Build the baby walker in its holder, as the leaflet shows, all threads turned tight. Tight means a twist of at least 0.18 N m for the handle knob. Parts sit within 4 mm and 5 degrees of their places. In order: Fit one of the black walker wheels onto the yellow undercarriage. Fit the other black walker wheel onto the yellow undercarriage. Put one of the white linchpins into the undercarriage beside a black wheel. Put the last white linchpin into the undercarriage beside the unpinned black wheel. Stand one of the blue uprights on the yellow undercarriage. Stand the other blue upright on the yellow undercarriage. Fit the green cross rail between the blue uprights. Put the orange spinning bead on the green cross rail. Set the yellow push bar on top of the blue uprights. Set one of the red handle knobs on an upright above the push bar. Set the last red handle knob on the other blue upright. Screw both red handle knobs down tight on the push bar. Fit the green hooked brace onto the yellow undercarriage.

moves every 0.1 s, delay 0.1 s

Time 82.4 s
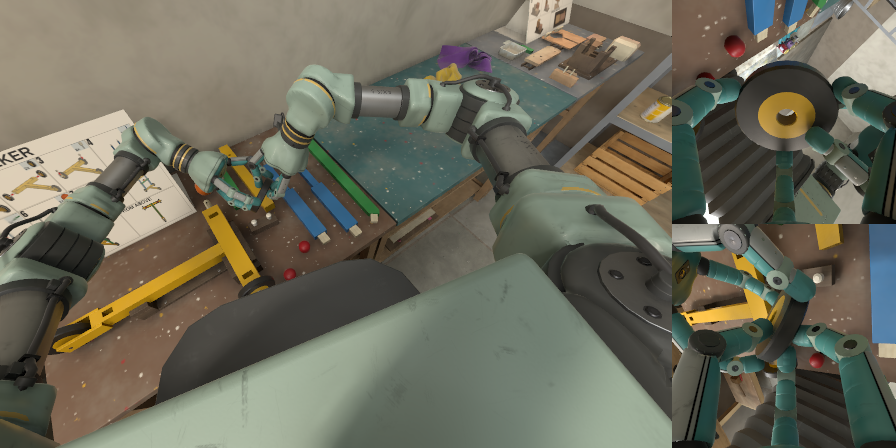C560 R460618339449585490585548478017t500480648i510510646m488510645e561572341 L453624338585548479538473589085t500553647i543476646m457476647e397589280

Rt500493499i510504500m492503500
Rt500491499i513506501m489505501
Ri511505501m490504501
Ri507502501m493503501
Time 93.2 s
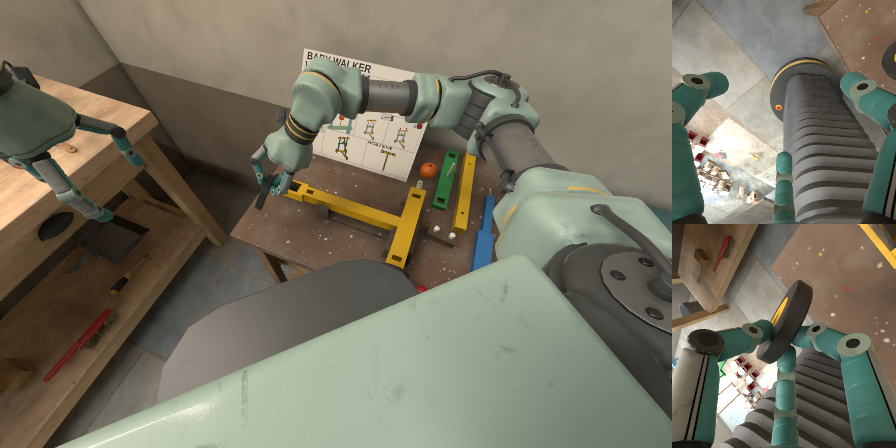C560 R463615339449585491585549479014t500481646i510509644m490509644e563571341 L409579309500600500553500585104t500561647i552470647m448470647e368538255

hold
hold
hold
hold
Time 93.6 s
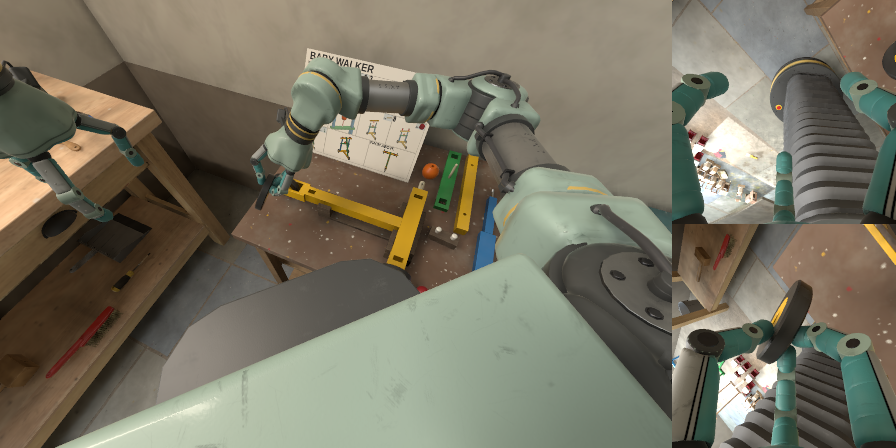C560 R463615339448585491585549479014t500481646i510509644m490509644e563571341 L409579309500600500553500585104t500561647i552470647m448470647e368538255

R506498503502497499500
R513497508504493498500
R525496518507487497500
R536495526509482495500
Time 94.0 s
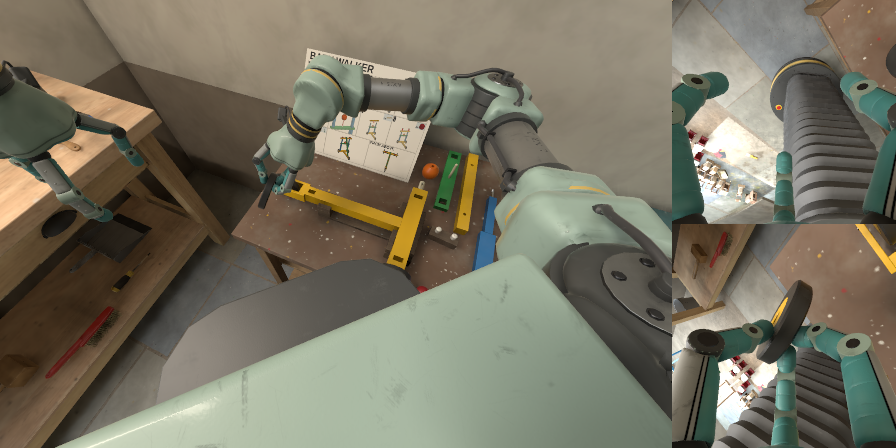C560 R465615340450586491586548483014t500481646i510509644m490509644e564570341 L409579309500600500553500585104t500561647i552470647m448470647e368538255

R549495535513475493500
R559496541515470492500
R567498543516467491500
R572500543516466491500
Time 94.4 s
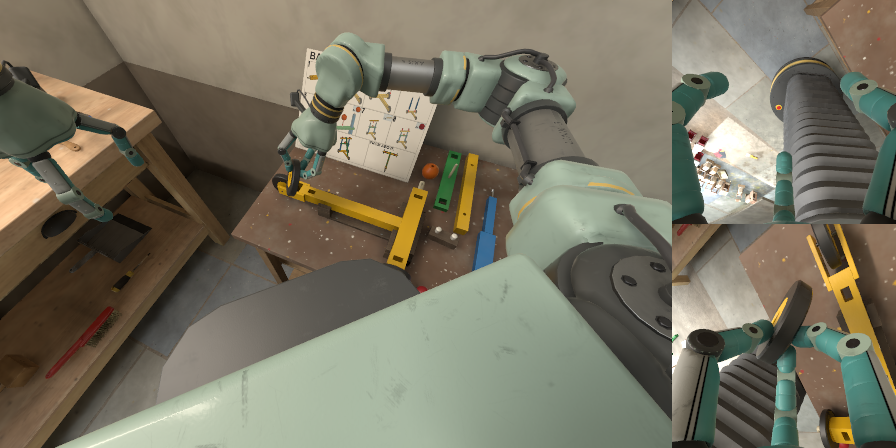C560 R480614352459591491590542513014t500481646i510509644m490509644e572563341 L409579309500600500553500585104t500561647i552470647m448470647e368538255

R575503541515467490500
R576506539515468490500
R577509536513470490500
R578512533512472491500
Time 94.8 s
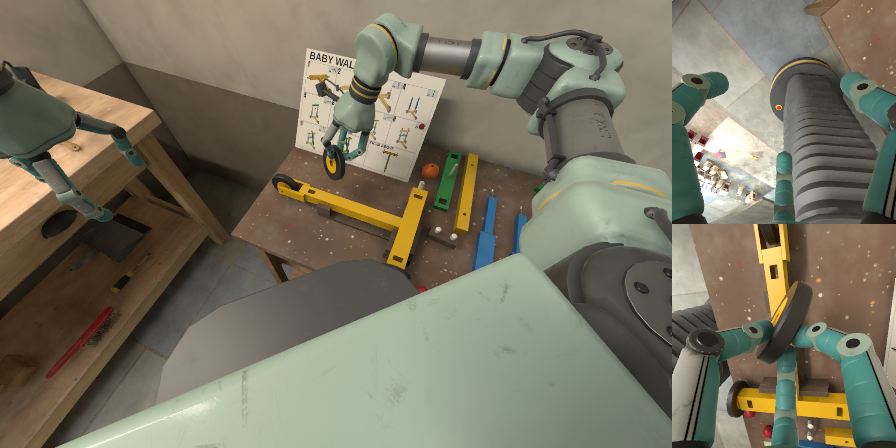C560 R504616365471596494582528551014t500481646i510509644m490509644e583556337 L409579309500600500553500585104t500561647i552470647m448470647e367538255

R578515531510474491500
R579517529509476491500
R579519526507478491500
R579522523506480491500
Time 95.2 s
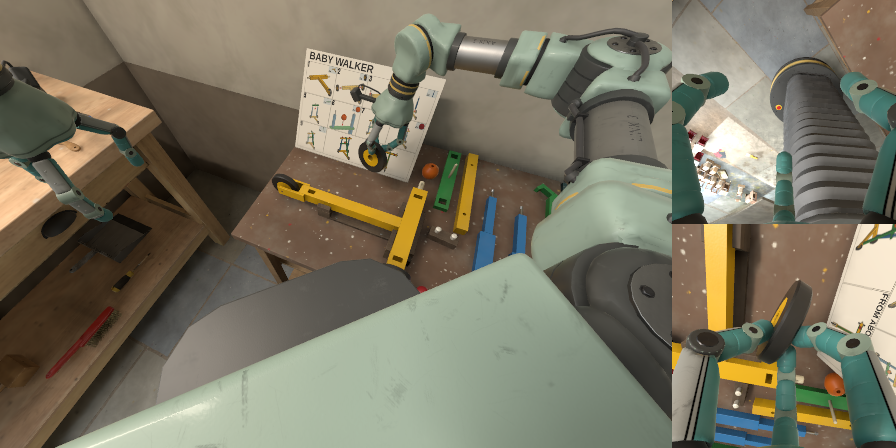C560 R529621376482598498565514574014t500481646i510509644m490509644e593554333 L409579309500600500553500585104t500561647i552470647m448470647e367538255

R578525519504482491500
R576527515503484491500
R567529508502486491500
R556530500501488492500
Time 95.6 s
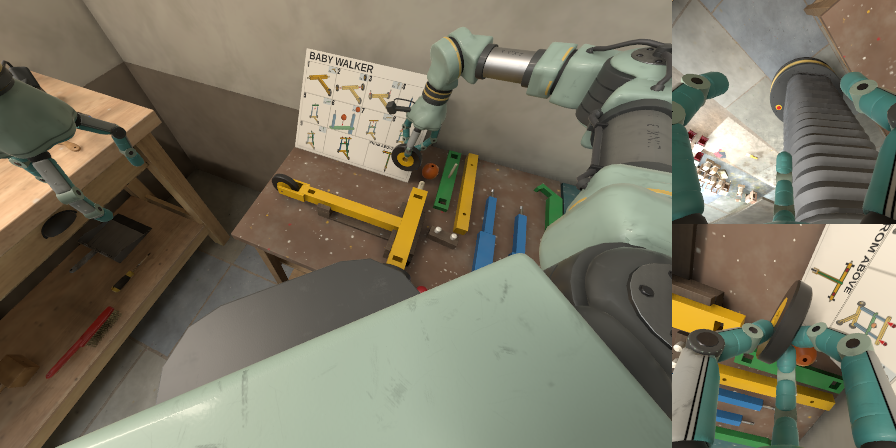C560 R554629382491600499550505586014t500481646i510509644m490509644e600555328 L409579309500600500553500585104t500561647i552470647m448470647e367538255

R539530493500490494500
R525529489500492495500
R512526489
R503522490
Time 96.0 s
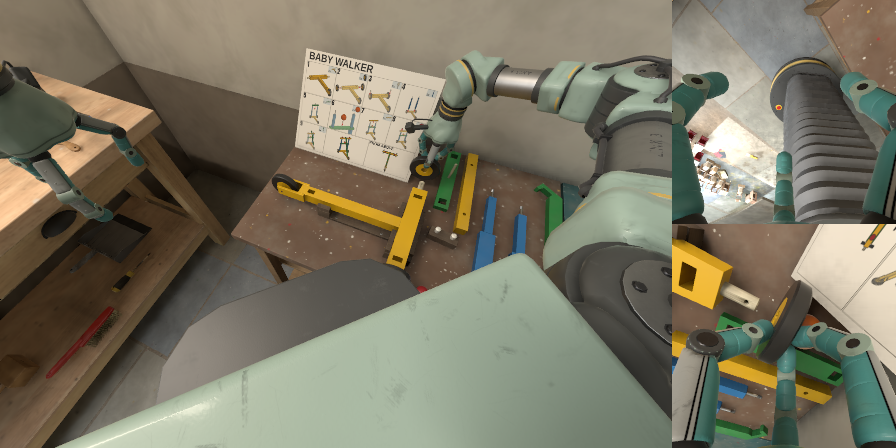C560 R567640381498600499541502591014t500481646i510509644m490509644e604558325 L409579309500600500553500585104t500561647i552470647m448470647e367538255

R499516492500499499500
R498510495
hold
R499501498
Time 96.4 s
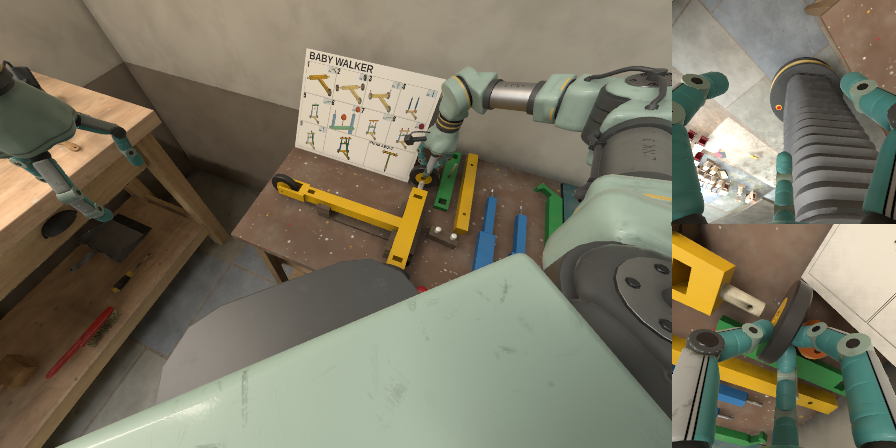C560 R568645379499600499539501592014t500481646i510509644m490509644e605560324 L409579309500600500553500585104t500561647i552470647m448470647e367538255

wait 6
R499498499
hold
hold
R499498498499500500500
R498498497498500501500
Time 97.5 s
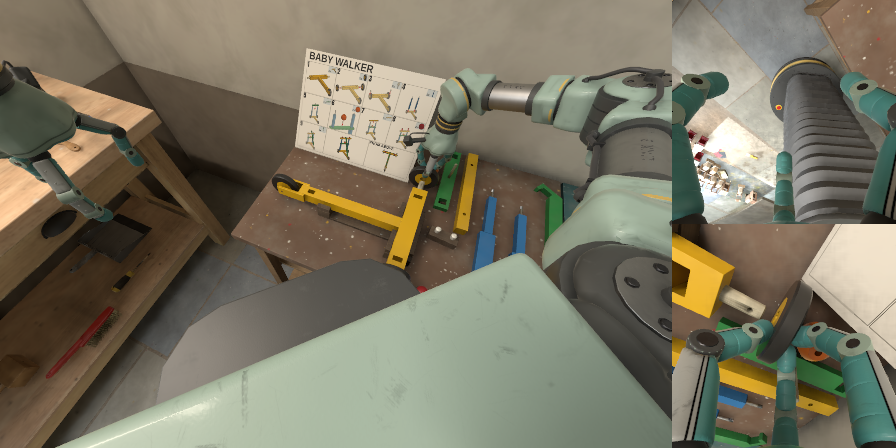C560 R568646379499600499539501592014t500481646i510509644m490509644e604561324 L409579309500600500553500585104t500561647i552470647m448470647e367538255

R498498495497500501500
R497497494496500502500
R497498492496500502500
R496498490
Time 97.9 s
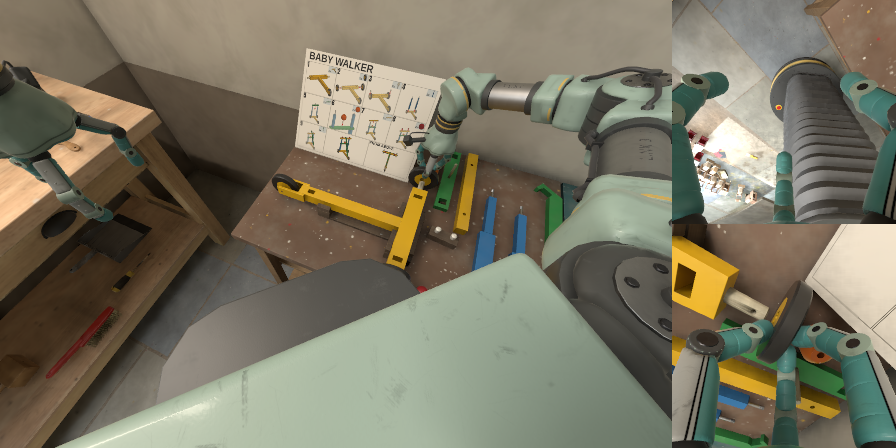C560 R567646378498600496539504592014t500481646i510509644m490509644e604561325 L409579309500600500553500585104t500561647i552470647m448470647e367538255

R496498488498500501500
R495498486
R493498484
R492498481
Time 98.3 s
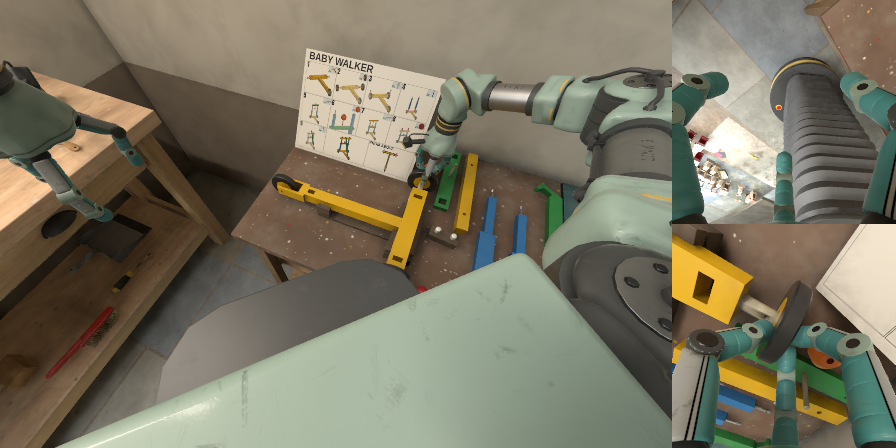C560 R566646375497600493539508592014t500481646i510509644m490509644e605561324 L409579309500600500553500585104t500561647i552470647m448470647e367538255

R491498480
R492498480
R494498485
R496498489
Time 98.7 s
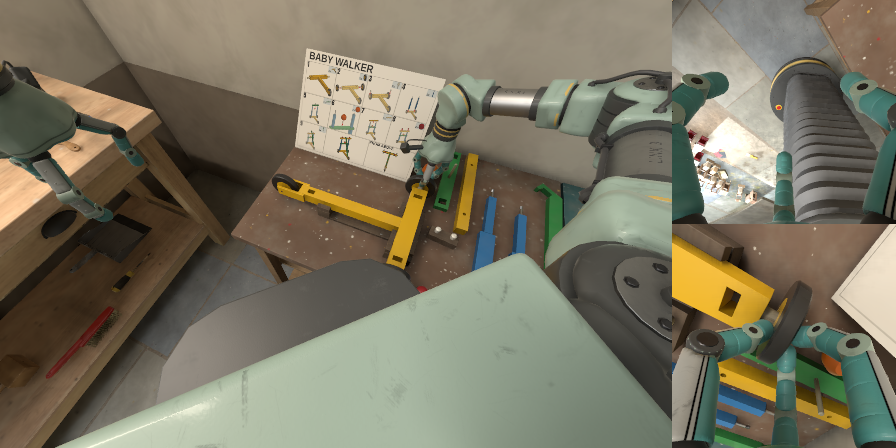C560 R563646369497600493539508592014t500481646i510509644m490509644e607560322 L409579309500600500553500585104t500561647i552470647m448470647e367538255

R497498494
hold
hold
hold
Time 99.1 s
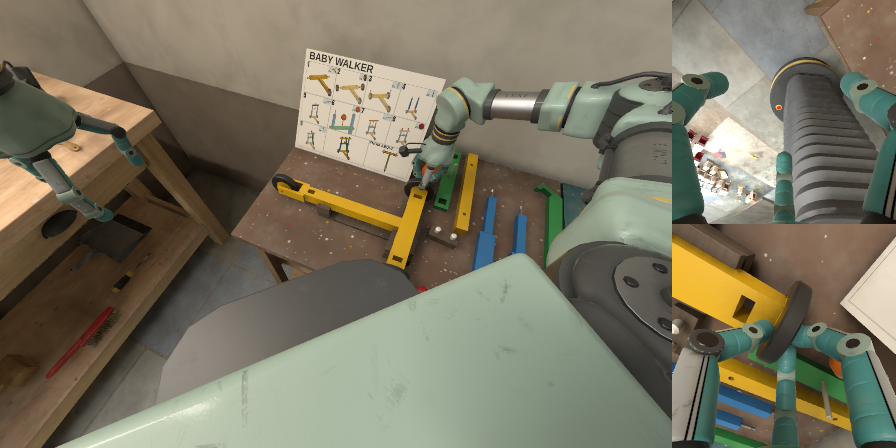C560 R562646367497600493539508592014t500481646i510509644m490509644e608560322 L409579309500600500553500585104t500561647i552470647m448470647e367538255

Rt500507497i498496498m502496498
Rt500501499i504499501m496499501
Rt500494500i511503502m489503502
Rt500492500i513505503m487505503
Rt500493500i513505502m488505502
Ri507503501m494503501
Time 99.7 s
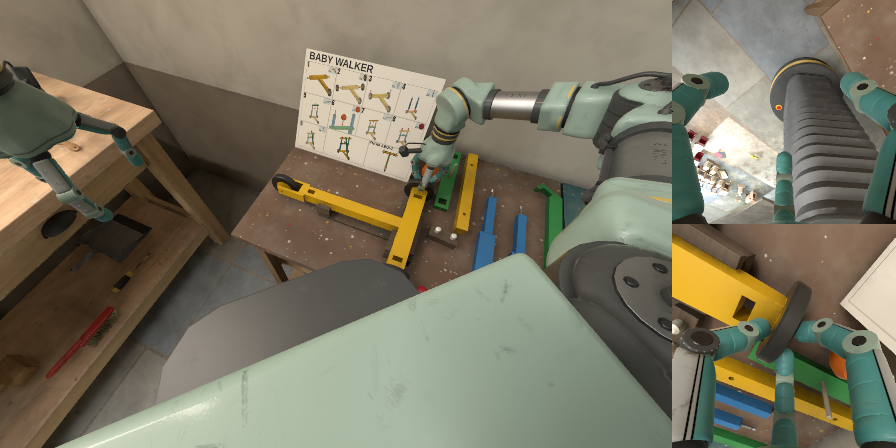C560 R562646367497600493539508592028t500476646i518511645m482511645e608560322 L409579309500600500553500585104t500561647i552470647m448470647e367538255

Rt500499500i502501500
hold
R500497499
R500493499
R500487499m501500500
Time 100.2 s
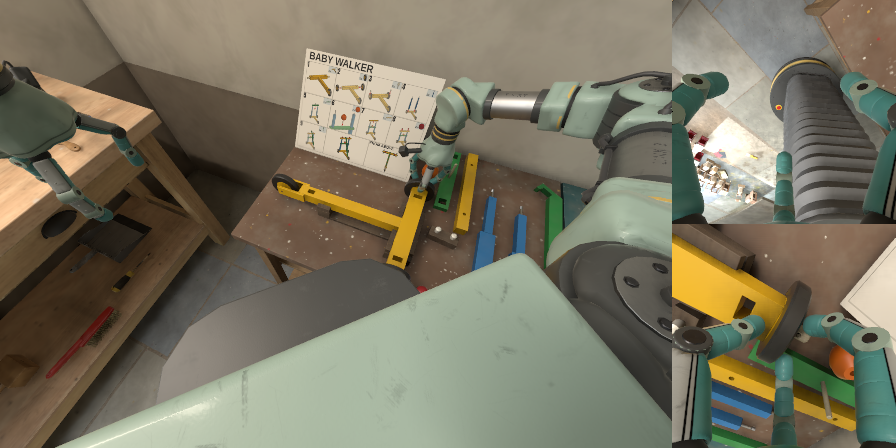C560 R562645367497600493539508592039t500473646i524514646m476514646e608560322 L409579309500600500553500585104t500561647i552470647m448470647e367538255

R501480499500501500500
R502472496499505500500
R503464491497511500500
R505461483495518500500
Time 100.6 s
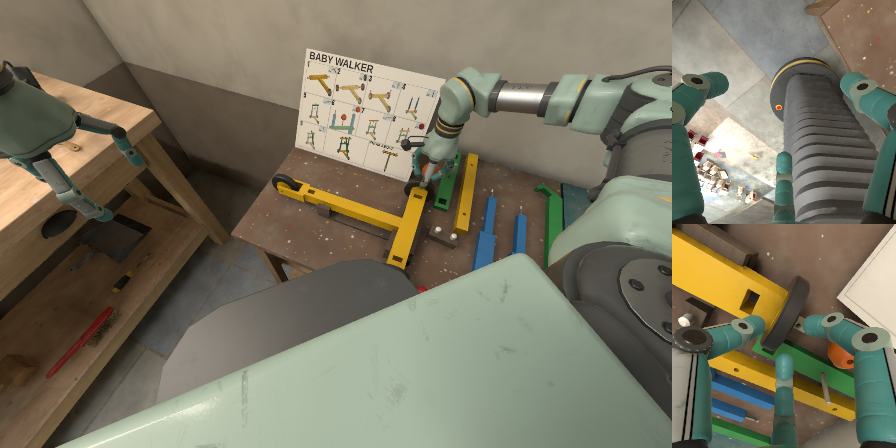C560 R563639367496600493541508591039t500473646i524514646m477514646e609558321 L409579309500600500553500585104t500561647i552470647m448470647e367538255

R507462474493526500500
R510471464491533499500
R512482456490539499500
R513497451488542498500
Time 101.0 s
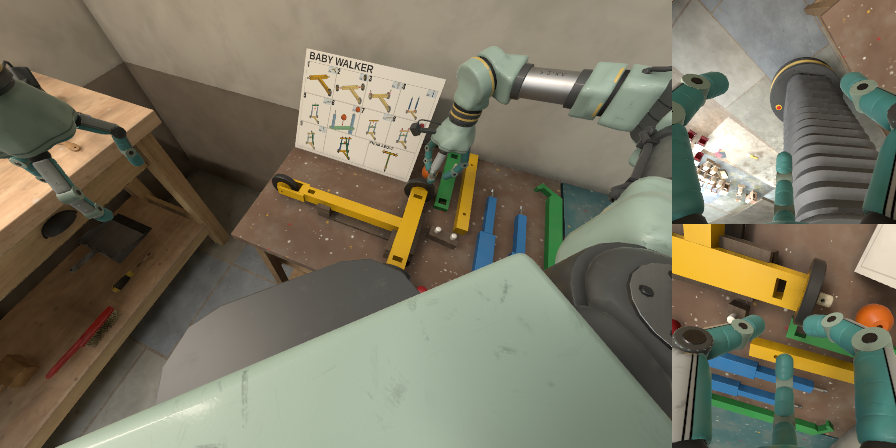C560 R565629359494599487565514574039t500473646i524514646m477514646e614555316 L409579309500600500553500585104t500561647i552470647m448470647e367538255

R513513450487544497500
R511526454486542496500
R509536460487540496500
R507538468489534496500
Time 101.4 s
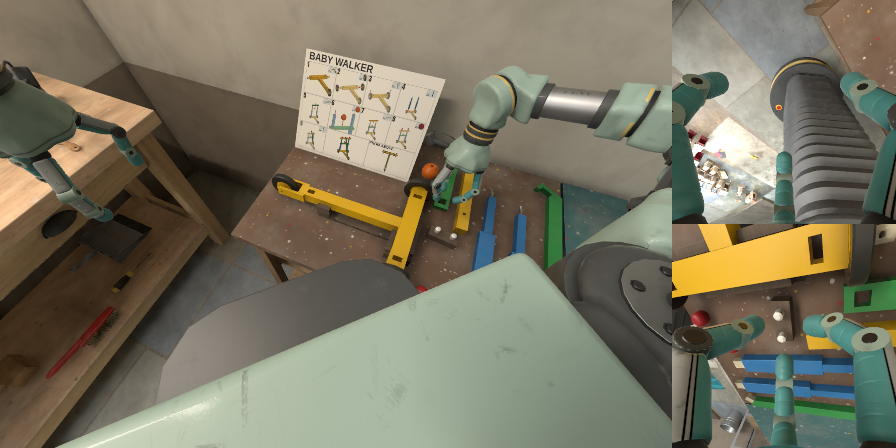C560 R569633344488597477592519534039t500473646i524514646m477514646e621556307 L409579309500600500553500585104t500561647i552470647m448470647e367538255

R506537476491528496500
R504530484493520497500
R502522490496512498500
R501513494498506499500
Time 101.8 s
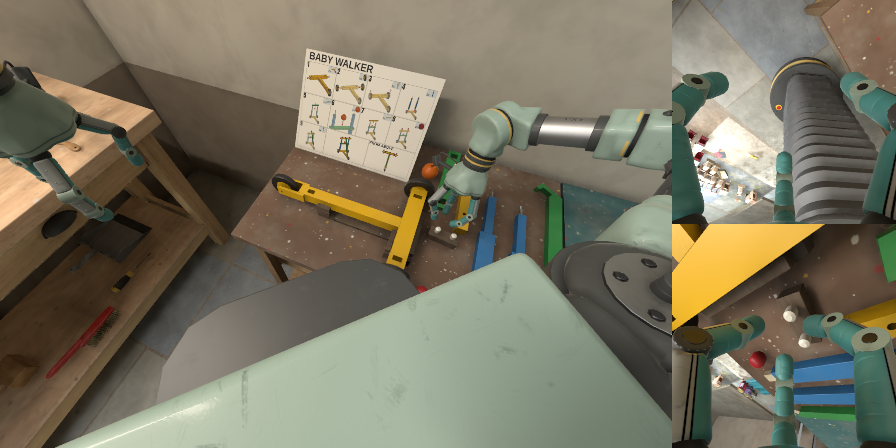C560 R571644336484595471598517503039t500473646i524514646m477514646e623559305 L409579309500600500553500585104t500561647i552470647m448470647e367538255

hold
hold
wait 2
R499501500m501499500
R499504500t500504499i495497498m505496498
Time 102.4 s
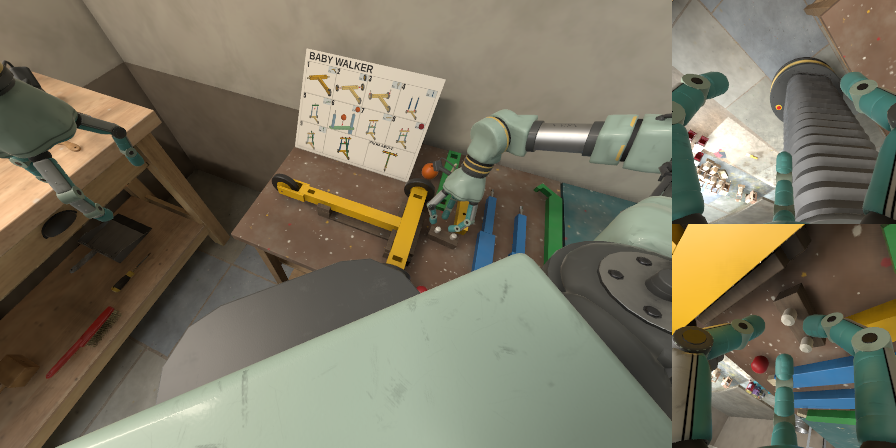C560 R571647335484594471599517499039t500473646i524514646m477514646e623560305 L409579309500600500553500585104t500561647i552470647m448470647e367538255

R499510500499500500500t500503500i498499500m502498500
R499514499t500501500i498499500m502499500e492503511
R500517499t500504499i495497499m505497499
R500517499t500500501i500500501m500500501
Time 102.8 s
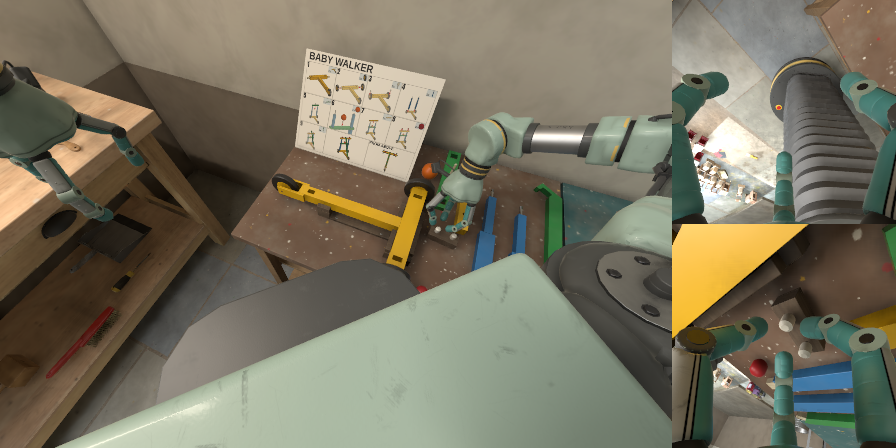C560 R571650335484594470599517499033t500475646i521512646m480512646e622561306 L409579309500600500553500585104t500561647i552470647m448470647e367538255

R500514499t500503499i497498499m504498499
R500510499t500500501i501500501m498501501
hold
hold
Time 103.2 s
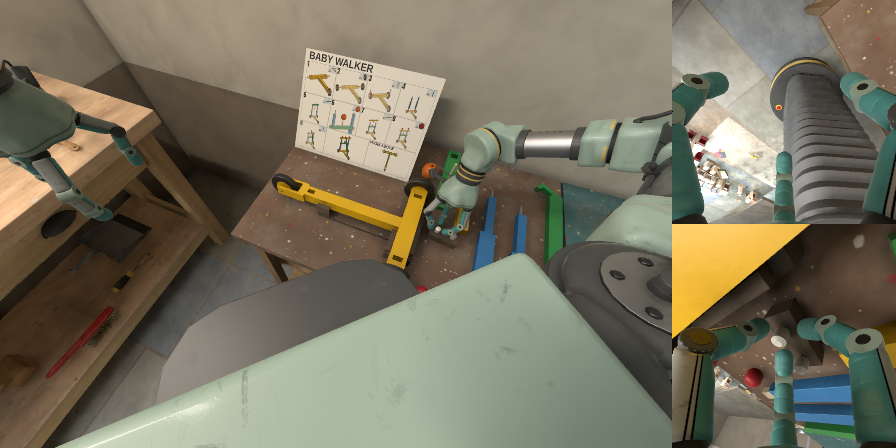C560 R571655335484594470599517499027t500477646i519511646m482510646e620562308 L409579309500600500553500585104t500561647i552470647m448470647e367538255

R499499499
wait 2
Rt500505500i496498500m504498500
hold
Rt500505500i496498500m504498500
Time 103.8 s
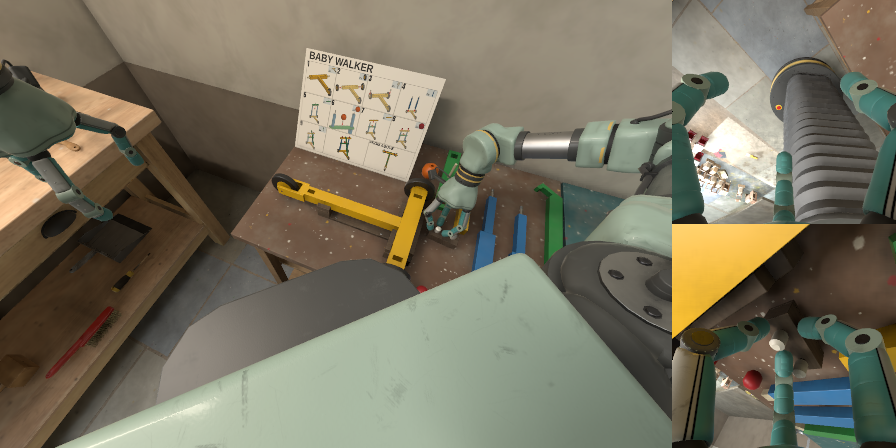C560 R571656335484594470599517499028t500478647i519511646m481511647e620562308 L409579309500600500553500585104t500561647i552470647m448470647e367538255

Rt500505500i496498500m504497500
Rt500504500i496498500m504497500
Rt500502499i497499499m503498499
Rt500504498i495497498m506497497
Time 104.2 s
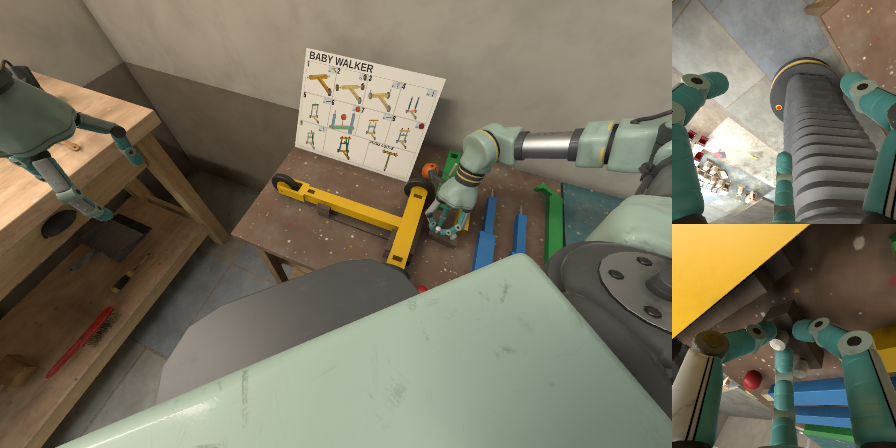C560 R571656335484594470599517499017t500484647i514508647m485509647e620562308 L409579309500600500553500585104t500561647i552470647m448470647e367538255

Rm505497497
R500497499t500505498i496497498m505496497
R500494499
R500488499i499499499m503495498
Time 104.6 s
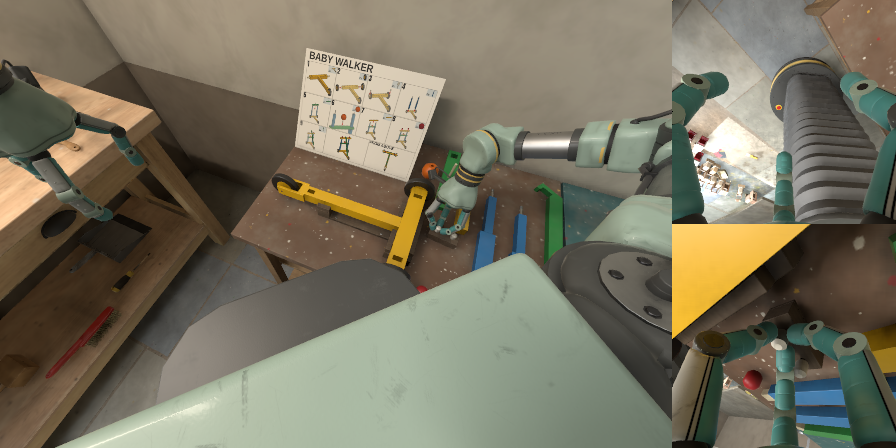C560 R571656335484594470599517499012t500485646i510506645m488509646e620562308 L409579309500600500553500585104t500561647i552470647m448470647e367538255

R499482499
R499477499
R500475498
R500476499
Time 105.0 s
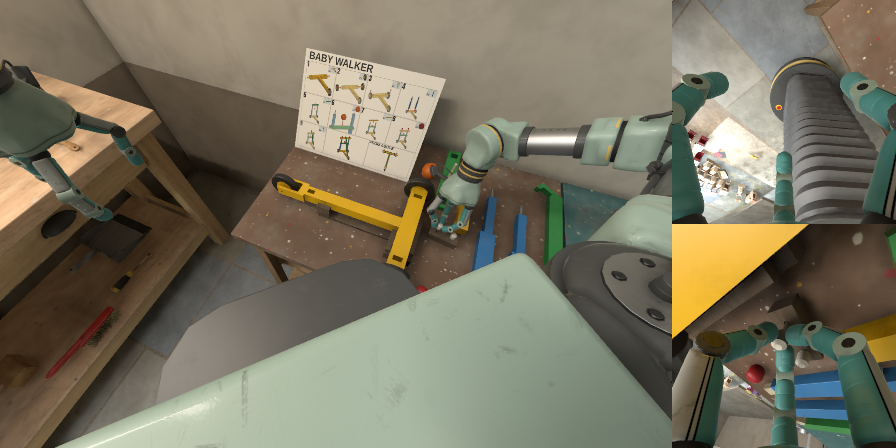C560 R571651335484594470599517499011t500485646i509505644m487509646e621561307 L409579309500600500553500585104t500561647i552470647m448470647e367538255

R500481498
R499486499
hold
hold
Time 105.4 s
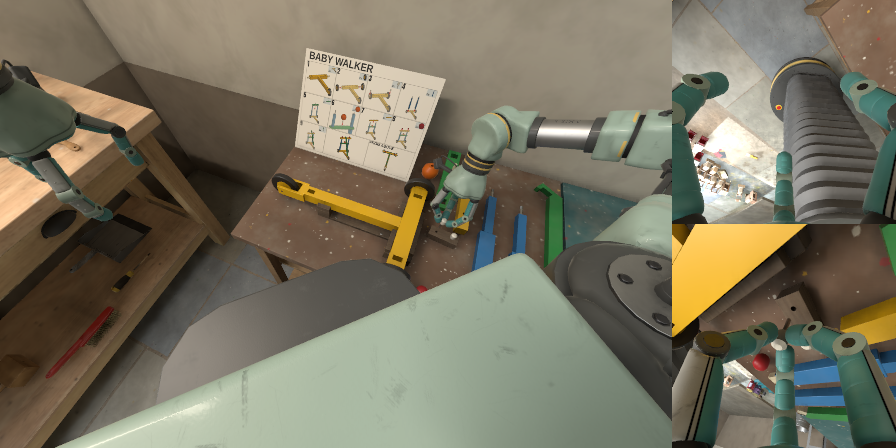C560 R571645335484594470599517499011t500485646i509505644m487509646e623559305 L409579309500600500553500585104t500561647i552470647m448470647e367538255

Rm503494498
hold
hold
R503498505500499501500
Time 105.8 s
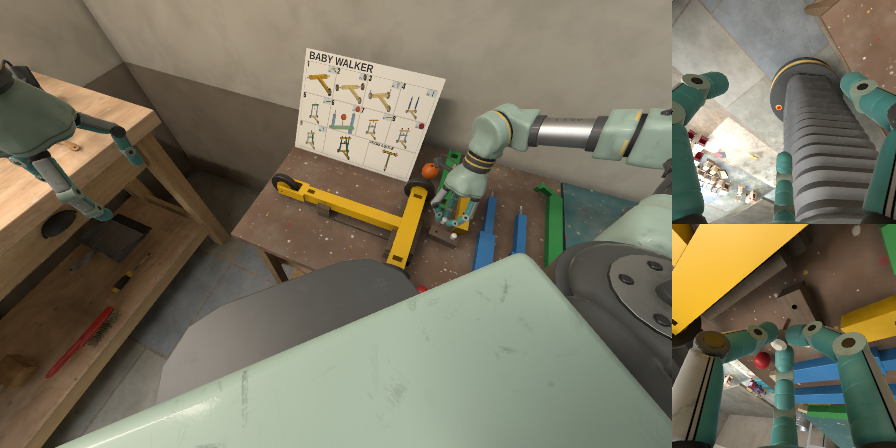C560 R571644335484594470599517499011t500485646i509505644m487508646e623559305 L409579309500600500553500585104t500561647i552470647m448470647e367538255

R508497512
R515495526499498502500
R521492538498497502500
R524489553497495503500
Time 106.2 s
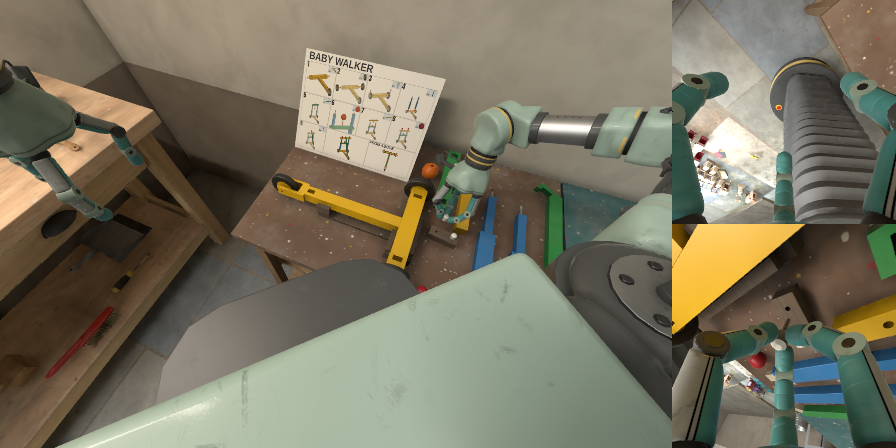C560 R573644339483594470598518500011t500485646i509505644m487508646e622559306 L409579309500600500553500585104t500561647i552470647m448470647e367538255

R521486563497495503500
R508484566497495502500
R491483561497496501500
R474485550497496500500
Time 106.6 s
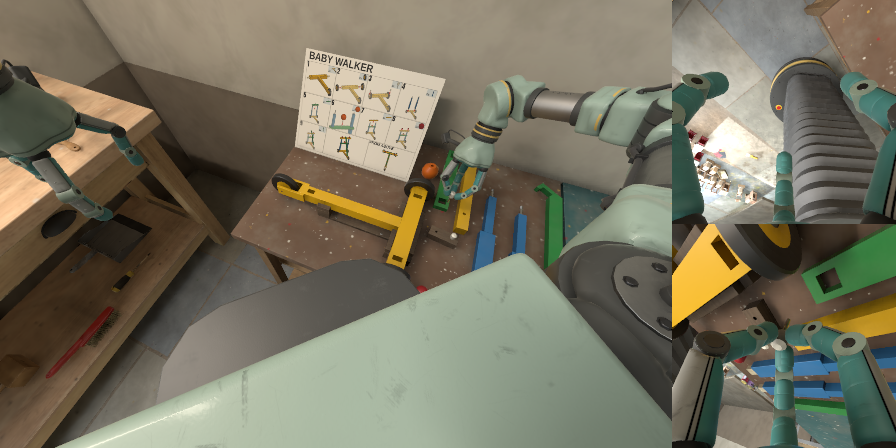C560 R580641357481592465598521504011t500485646i509505644m487508646e613560316 L408579309500600500553500585104t500561647i552470647m448470647e367538255

R463490537497497499500
R462496523498497499500
R467502512
R478506504
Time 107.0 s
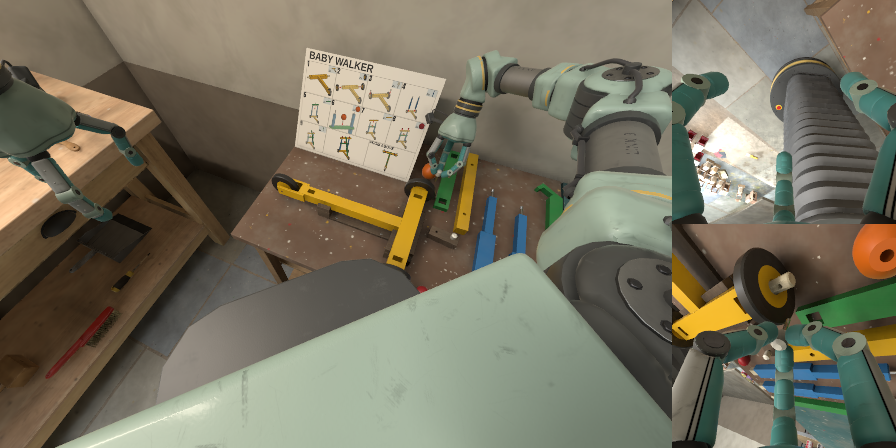C560 R571637371483590461597522507011t500485646i509505644m487508646e598560329 L409579309500600500553500585104t500561647i552470647m448470647e367538255

R488507501
hold
R498502499
hold
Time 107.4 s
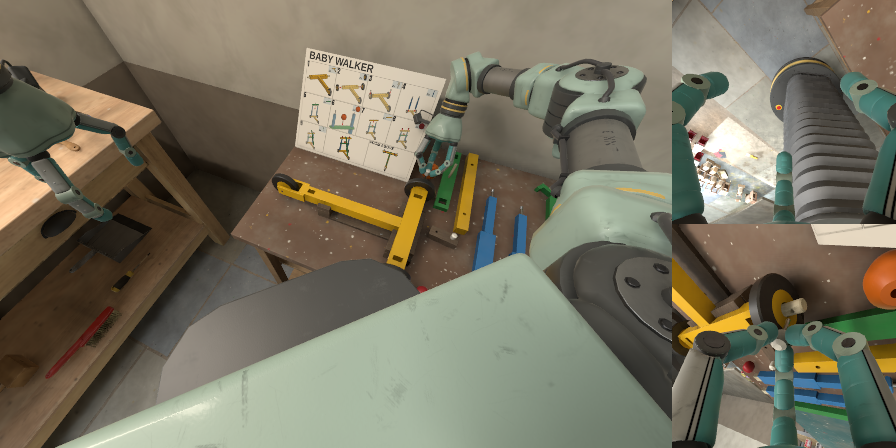C560 R565640373484590461597521508011t500485646i509505644m487508646e593562332 L409579309500600500553500585104t500561647i552470647m448470647e367538255

hold
hold
R499499498
R499501498500500499500
R499504498
